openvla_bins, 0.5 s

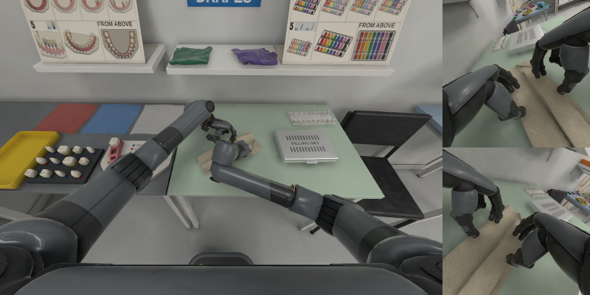R 64 32 738, -12 42 90, 81 -48 33, 45, tips 17 16 124, 26 77 125, 6 77 125, -13 40 67. L 24 -29 786, 15 77 62, -91 36 -22, 44, tips 16 -17 123, 26 -77 124, 6 -78 125, -13 -40 67. Base. Head 0 52. Camera 1420, 0 -61 -79

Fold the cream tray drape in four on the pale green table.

127 132 134 128 128 128 120 128 128 128 128 128 128 128 128 128 128 128 128 129 131 134 127 128 128 117 128 128 128 128 128 128 128 128 128 128 128 128 128 128 128 128 128
